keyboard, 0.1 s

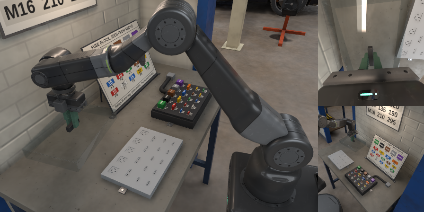R -297 533 658, -1 100 0, 96 2 -29, 14. Base. Camera 653, 0 58 82, 100 1 0

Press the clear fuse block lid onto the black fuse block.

> d24 e1 x14
